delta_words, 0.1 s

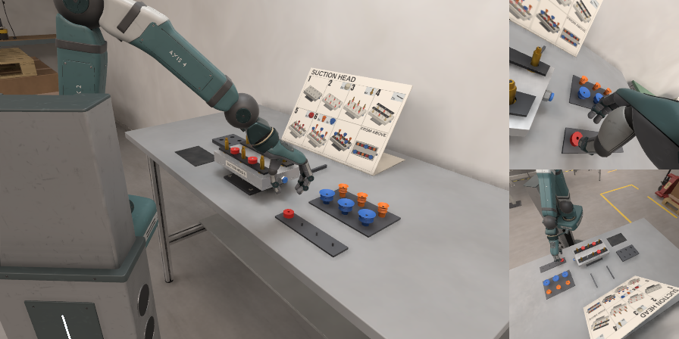R 82 426 791, 0 100 1, 99 0 12, 37, tips 15 21 124, 24 72 125, 7 73 125. Base. Camera 511, 0 43 90, 100 1 0

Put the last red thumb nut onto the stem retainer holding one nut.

R right 2 down 32 near 9 tipnear 1 close 1t500500500i500500500m500500500 B500500500
